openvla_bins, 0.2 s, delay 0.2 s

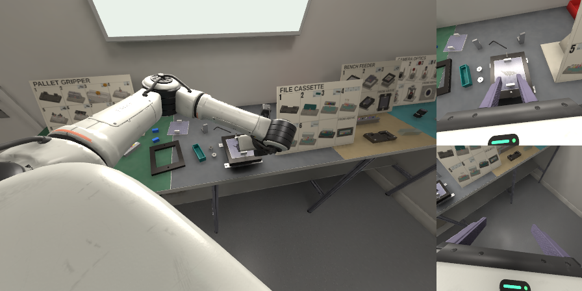R 416 186 87, 30 25 92, 80 45 -38, 128. L 109 1 593, -12 9 99, 98 -13 14, 42. Base. Head 36 45. Camera 517, 0 -71 -71

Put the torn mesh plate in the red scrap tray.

128 128 128 128 128 128 255 128 129 130 128 128 128 85 128 128 128 128 128
